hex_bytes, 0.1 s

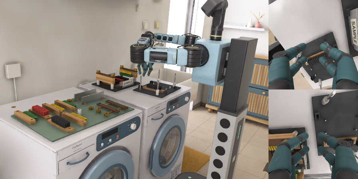R 117 423 1899, 0 100 0, 76 0 -65, 20, tips 19 -18 131, 19 18 131, -19 18 131, -19 -18 131. L 91 423 1684, 0 100 0, -48 0 88, 30, tips 18 23 131, 19 -23 131, -19 -23 131, -19 23 131. Base. Camera 1420, 2 30 95, 100 -6 0

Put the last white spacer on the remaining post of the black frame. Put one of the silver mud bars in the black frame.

80C800801800800800D268008008008008008008008008008008008007F58057FF800800800BBB80080080080080080080080080080080080080082B800
